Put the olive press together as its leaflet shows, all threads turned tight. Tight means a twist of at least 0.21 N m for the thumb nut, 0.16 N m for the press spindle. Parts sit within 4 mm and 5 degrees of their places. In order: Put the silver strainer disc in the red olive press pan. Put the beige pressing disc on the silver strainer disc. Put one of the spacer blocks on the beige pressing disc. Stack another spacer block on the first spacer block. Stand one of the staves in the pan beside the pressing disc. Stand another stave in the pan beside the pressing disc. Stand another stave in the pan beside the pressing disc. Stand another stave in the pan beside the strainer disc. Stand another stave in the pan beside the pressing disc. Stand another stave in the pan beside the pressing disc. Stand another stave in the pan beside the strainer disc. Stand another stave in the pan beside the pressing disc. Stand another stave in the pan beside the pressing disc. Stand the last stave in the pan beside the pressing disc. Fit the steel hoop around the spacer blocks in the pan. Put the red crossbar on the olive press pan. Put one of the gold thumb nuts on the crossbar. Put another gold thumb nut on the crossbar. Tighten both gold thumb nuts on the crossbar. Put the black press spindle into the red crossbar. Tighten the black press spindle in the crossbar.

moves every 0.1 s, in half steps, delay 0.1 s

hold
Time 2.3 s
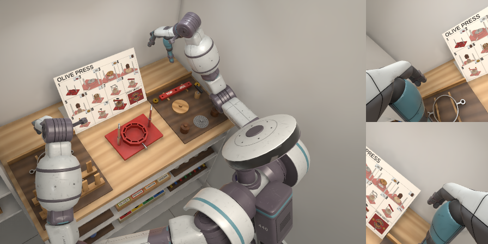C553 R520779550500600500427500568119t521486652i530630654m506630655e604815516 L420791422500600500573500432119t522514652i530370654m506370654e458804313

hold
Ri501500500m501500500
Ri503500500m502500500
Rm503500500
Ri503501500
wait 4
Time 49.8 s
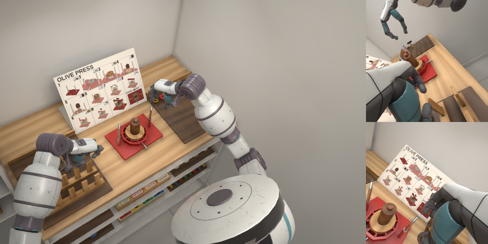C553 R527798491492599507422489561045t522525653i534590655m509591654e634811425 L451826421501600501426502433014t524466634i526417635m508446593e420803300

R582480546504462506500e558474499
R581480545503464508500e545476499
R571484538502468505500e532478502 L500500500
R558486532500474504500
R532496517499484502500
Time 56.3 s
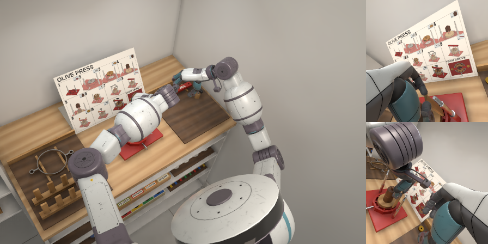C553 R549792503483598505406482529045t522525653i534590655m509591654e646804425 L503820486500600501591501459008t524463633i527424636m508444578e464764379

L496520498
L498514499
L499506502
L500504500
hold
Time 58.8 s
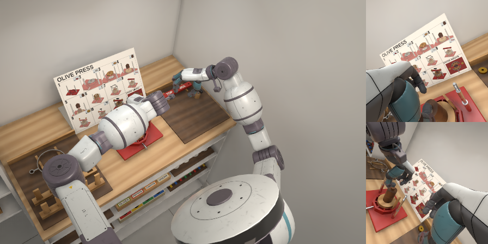C553 R549792503483598505406482529045t522525653i534590655m509591654e646804425 L497812475500600502572502430015t524467634i526418636m508446592e442759367

L472484442498538499500e423486434
L470486442498536499500e428488433
L470488442498536499500e432492428
L470490442499538497500e436490425
L472490442499538497500
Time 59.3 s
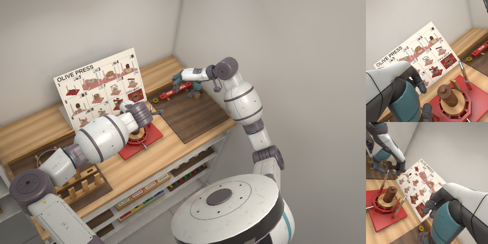C553 R549792503483598505406482529045t522525653i534590655m509591654e646804425 L489808460500600502544502410015t524467634i526418636m508445593e423756349

L470494442498536499500
L470496442498536499500
L470496442498536499500
L470498442499536497500e454488420
L470500442499538497500
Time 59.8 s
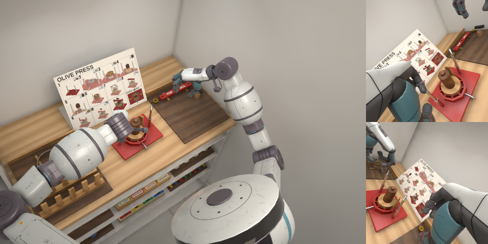C553 R549792503483598505406482529045t522525653i534590655m509591654e646804425 L482806445500600502513502401015t524467634i526418636m508445593e410754330

L468502441498538499500
L470504442498536499500
L469508443498536499500
L469510443498538499500
L469512443499538497500
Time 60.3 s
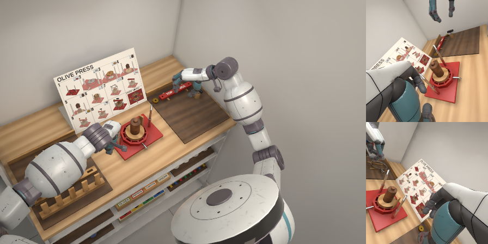C553 R549792503483598505406482529045t522525653i534590655m509591654e646804425 L474807429500600501479501402015t524467634i526418636m508445593e402752310

L469516443499536497500e482490431
L469520443498536499500
L470522446498536499500
L472528447498536499500
L472534451498538499500
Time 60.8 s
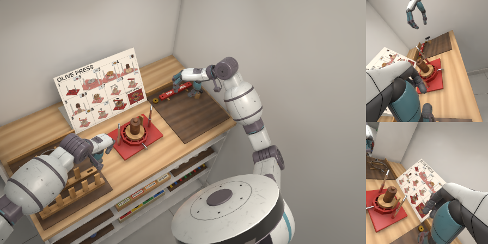C553 R549792503483598505406482529045t522525653i534590655m509591654e646804425 L467812415501600501449502414015t524467634i526418636m508445593e398751294

L476542458498538499500
L479548466498536499500
L487554476498528499500
L493550488498520499500
L498534495
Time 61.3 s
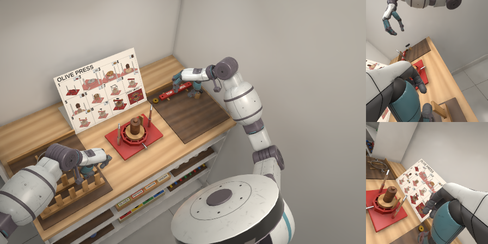C553 R549792503483598505406482529045t522525653i534590655m509591654e646804425 L462824407502600501427502431015t524467634i526418636m508445593e398757289

L500512500
hold
hold
L500510500499500502500e500496504
L500518500t500498500i500502500e500500504
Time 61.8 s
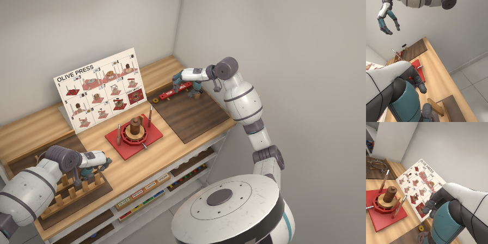C553 R549792503483598505406482529045t522525653i534590655m509591654e646804425 L462826407501600500426501432015t524467634i526418636m508445593e398758289

L500522500t500495500i501505500e501504503
L500522500i501505500
Li501505500
L500506500i500505500
Lt500498500i500505500
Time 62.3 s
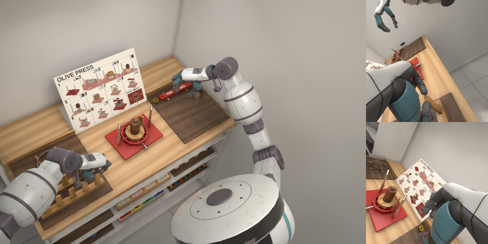C553 R549792503483598505406482529045t522525653i534590655m509591654e646804425 L462830407501600500426501432007t524462634i527424636m508445593e399759290

Lt500502499i500501499
Lt500499498i500502498m500500499
Lt501497497i501504497m500501496
Lt501495498
Lt500494498i501506498m500500496
Lm500500496
